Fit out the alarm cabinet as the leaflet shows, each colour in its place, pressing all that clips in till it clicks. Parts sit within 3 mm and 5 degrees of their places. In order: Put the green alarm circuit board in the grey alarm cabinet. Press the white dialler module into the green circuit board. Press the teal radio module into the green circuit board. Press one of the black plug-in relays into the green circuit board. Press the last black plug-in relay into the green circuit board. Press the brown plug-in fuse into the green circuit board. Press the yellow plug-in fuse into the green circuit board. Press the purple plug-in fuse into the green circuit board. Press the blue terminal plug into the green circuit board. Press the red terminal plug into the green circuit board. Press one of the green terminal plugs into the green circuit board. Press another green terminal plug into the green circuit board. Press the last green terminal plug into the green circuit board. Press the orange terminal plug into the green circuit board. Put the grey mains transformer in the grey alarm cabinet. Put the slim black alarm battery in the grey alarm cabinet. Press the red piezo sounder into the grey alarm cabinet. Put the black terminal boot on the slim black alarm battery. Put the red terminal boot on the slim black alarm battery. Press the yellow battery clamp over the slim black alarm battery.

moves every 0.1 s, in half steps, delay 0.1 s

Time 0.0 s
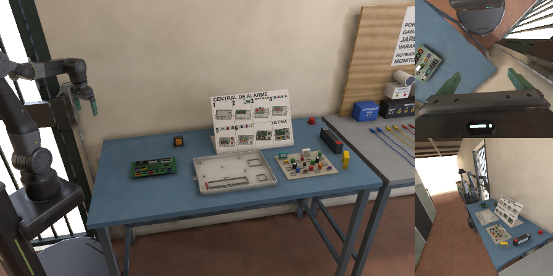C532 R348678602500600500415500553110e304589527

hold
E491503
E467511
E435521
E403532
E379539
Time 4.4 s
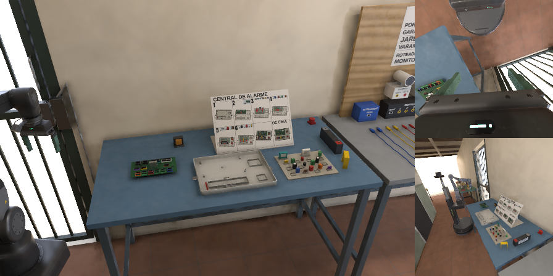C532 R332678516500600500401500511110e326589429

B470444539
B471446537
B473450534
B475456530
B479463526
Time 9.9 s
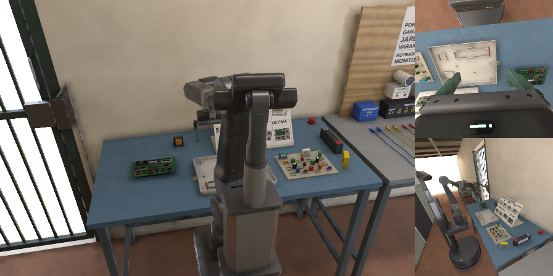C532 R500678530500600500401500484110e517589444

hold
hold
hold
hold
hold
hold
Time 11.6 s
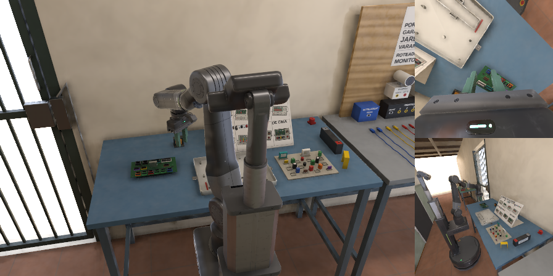C532 R465693546501600500441500419032e499593471

R395544546502434502500
R401550543502438502500
R412556539502444500500
R428564532502454500500
R446570524500464502500
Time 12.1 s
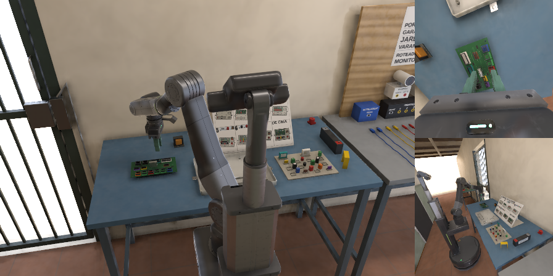C532 R437707559501600500497500400032e479604489

R469568514500478502500
R488556508502490502500
R498534502
R502516498
R502504498
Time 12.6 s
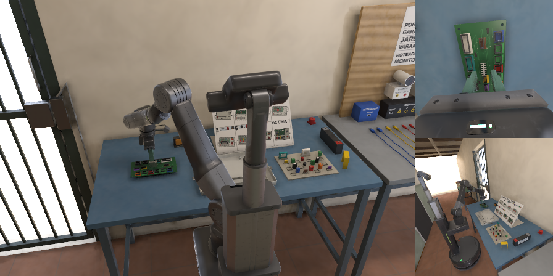C532 R428723563500600500516500401032e469612497

R502500498
hold
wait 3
R504496499
R505496497
hold
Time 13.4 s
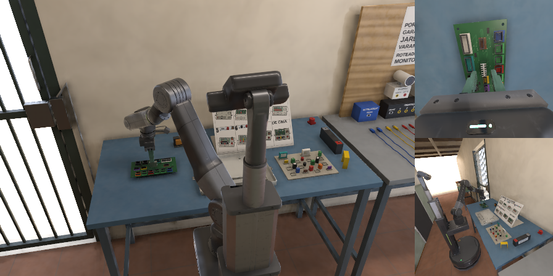C532 R428724562500600500516500401032e469613498

R502498498
hold
R502500498
R504508499
R504518501
R504530501
R502536498
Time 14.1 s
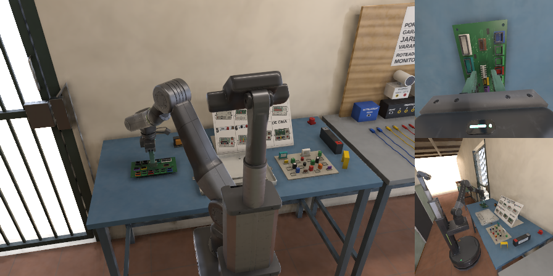C532 R429726563500600500516500401032e468613498

R502528498
R502516498
R502506498
hold
hold
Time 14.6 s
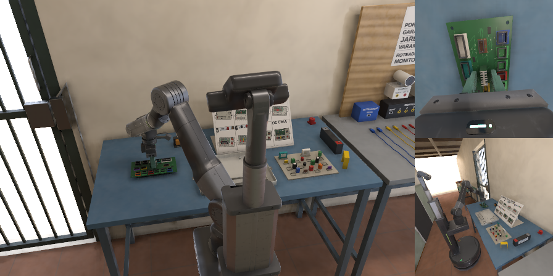C532 R429733563500600500516500401032e466616501

R502498498500500500468
hold
hold
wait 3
R502496498
R502490498
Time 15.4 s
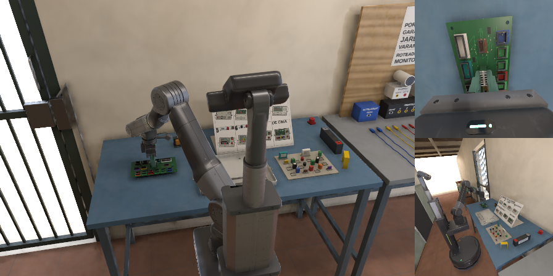C532 R429733563500600500516500401013e466616501

R507478497
R517460497
R543452499
R574458497
R595472497
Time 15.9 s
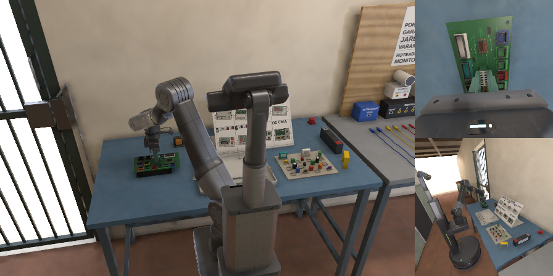C532 R435725562500600500516500401013e471612498

R605482497
R609490496
R609496496
R609498496
R609498496
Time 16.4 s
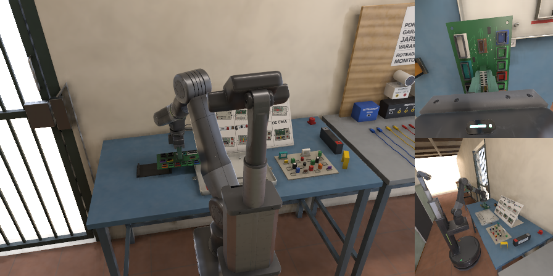C532 R465722562499600500516500401013e486604495

R609496496
R607498495
R607498497
R605500497
R597504495
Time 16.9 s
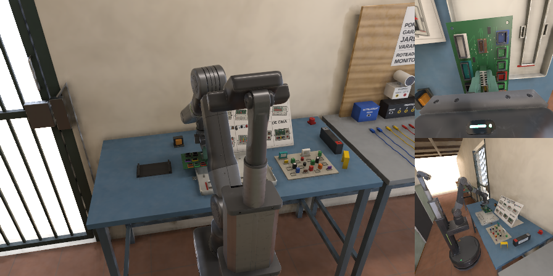C532 R495722561499600500516500401013e499600494

R585506495
R564510499
R539518498
R519518498
R506512499
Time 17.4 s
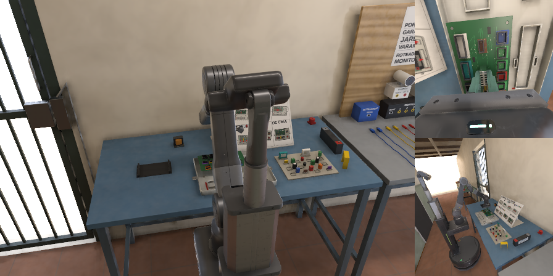C532 R513726561500600500516500401013e507600496

R500506498
hold
R500498498
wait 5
R498498498
hold
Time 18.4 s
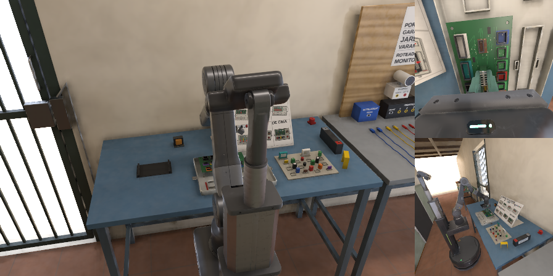C532 R513727561500600500516500401013e507601498

R498498498
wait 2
R500504498
R500508498
R500508498
R500506498
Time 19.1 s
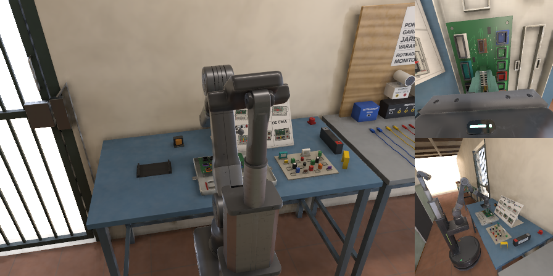C532 R513728561500600500516500401013e507601498

hold
hold
R500498498
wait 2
R500504498
R500510498500500498500
R500514498
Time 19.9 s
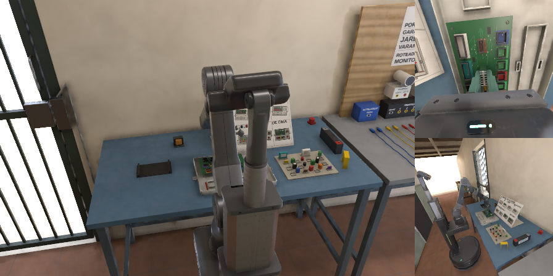C532 R513730561500600500516500401013e507602500

R500514498
R500512498
R500510498
hold
hold
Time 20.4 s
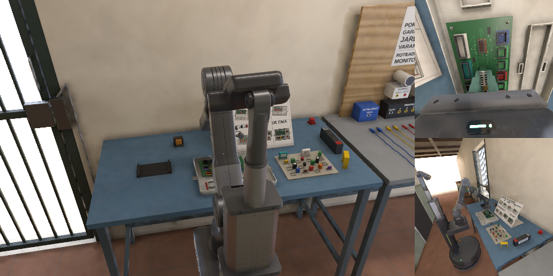C532 R513733561500600500516500401013e506603502

hold
R500502498
R500496498
hold
hold
R500494498
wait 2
R500496498500500500514
R500496498500500500511
hold
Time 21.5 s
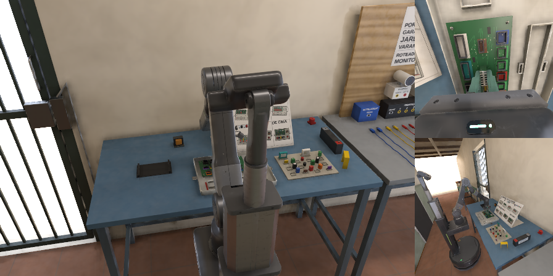C532 R513733561500600500516500401013e506603502

hold
hold
hold
R500496498
R500488498
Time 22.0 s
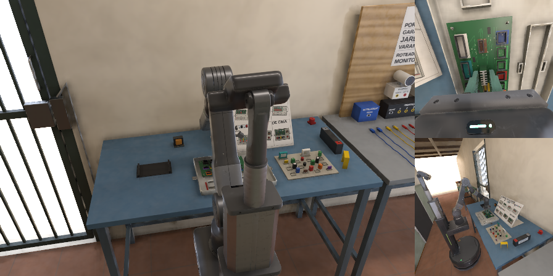C532 R513733561500600500516500401024e506603501

R502472498
R504454499
R526448503
R563454511
R593470515
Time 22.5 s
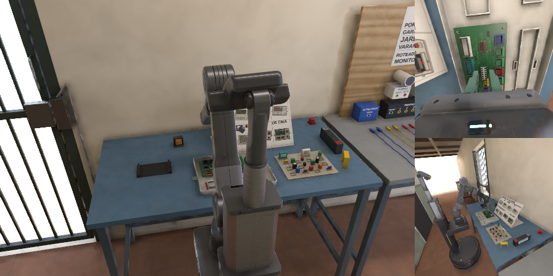C532 R515724561500600500516500401024e509600496

R611482519
R620492521
R622496521
R620498521
R620500521
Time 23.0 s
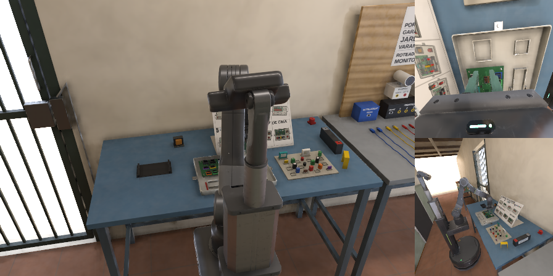C532 R546719567500600500516500401024e521602499

R622500521
R622500521
R620500521
R620498521
R618498520
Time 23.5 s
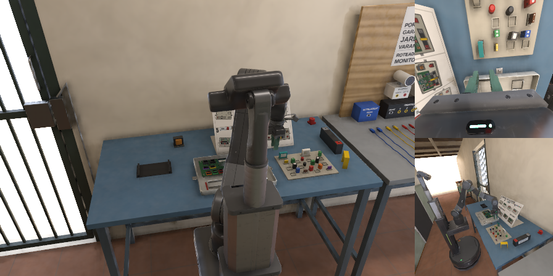C532 R580719573500600500516500401024e538609508

R616500520
R609504518
R597506516
R575510513
R547518508
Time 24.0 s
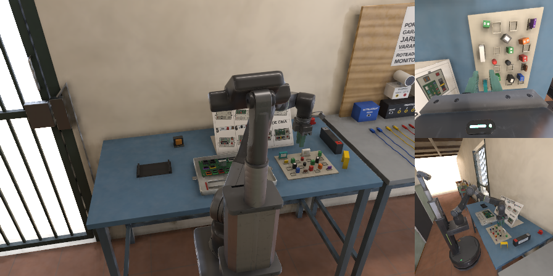C532 R611720579500600500516500401024e555622516

R524520503
R508514500
R500506498
R498502498500500500500
hold
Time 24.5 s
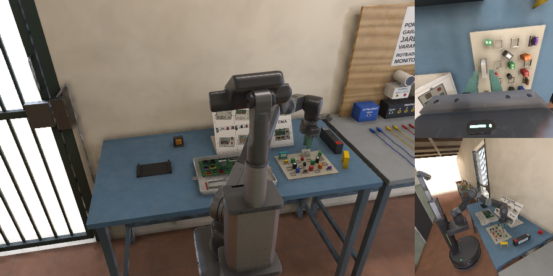C532 R619724580500600500516500401024e560627519

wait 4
R496496499
hold
hold
hold
R499508496
